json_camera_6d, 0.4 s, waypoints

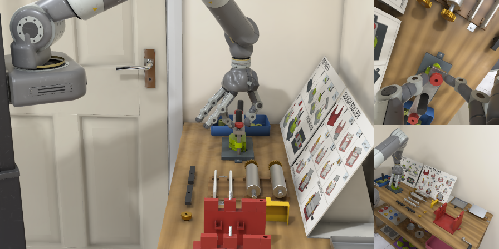R 165 -11 1969, 0 95 32, -94 11 -33, 32, tips 0 -29 176, 30 122 159, 0 26 178, -30 125 157. Base. Camera 1551, 0 -95 -32
{"arm": {"position": [0.165, -0.011, 1.969], "rotation": [0.346, 0.298, -0.890, -0.938, 0.111, -0.327], "gripper": 0.032, "thumb": [0.000, -0.029, 0.176], "index": [0.030, 0.122, 0.159], "middle": [0.000, 0.026, 0.178], "ring": [-0.030, 0.125, 0.157]}, "base": [0.000, 0.000, 0.000]}

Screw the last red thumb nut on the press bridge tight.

{"arm": {"position": [0.165, -0.012, 1.971], "rotation": [0.349, 0.298, -0.889, -0.937, 0.114, -0.330], "gripper": 0.029, "thumb": [0.000, -0.027, 0.176], "index": [0.030, 0.124, 0.157], "middle": [0.000, 0.023, 0.178], "ring": [-0.030, 0.124, 0.157]}, "base": [0.001, 0.000, -0.001]}
